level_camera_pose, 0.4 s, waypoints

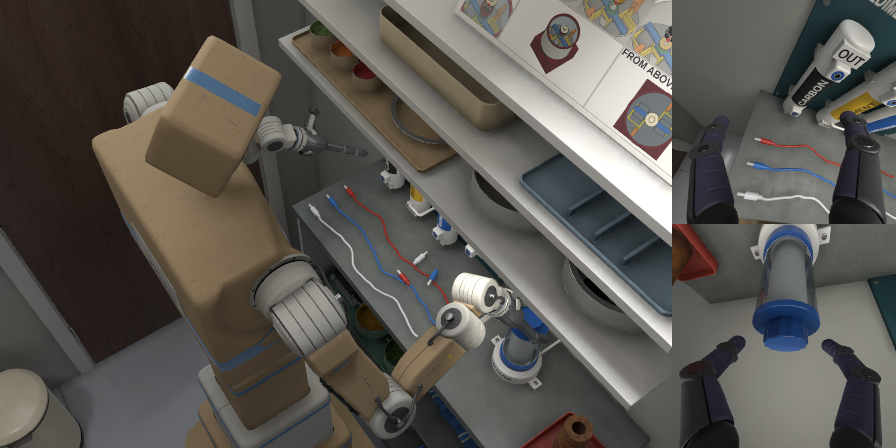R 354 1342 749, 61 77 20, -32 1 95, 90, tips 0 -54 146, 0 53 147. L -40 1368 1274, 69 61 38, 68 -36 -64, 126, tips 0 75 146, 0 -74 147. Base. Camera 1556, -3 80 60, 100 4 0
R589835437561577520468501595090t500500500i500500500 L490842568569561538568464436126t500500500i500500500 B500500500

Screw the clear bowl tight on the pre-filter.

R588836438520598507461501592090t500499500 L490842569
